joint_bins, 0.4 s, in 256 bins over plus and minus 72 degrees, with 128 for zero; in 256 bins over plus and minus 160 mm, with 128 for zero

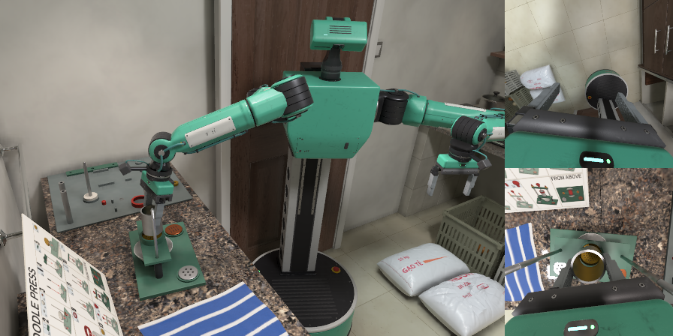R joints 114 -9 112 100 76 56 -29, 531 -594 163, 14 -21 -97, -85 -53 -1, 55. L joints 84 68 -72 126 96 -101 58, 448 318 188, 0 0 -100, 0 -100 0, 110. Torso joints 685. Base. Camera 1448 -392 814, -88 7 -47, 7 100 3

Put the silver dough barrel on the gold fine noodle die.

128 128 128 128 128 128 128 105 128 128 128 128 128 128 128 255 128 128 128 128
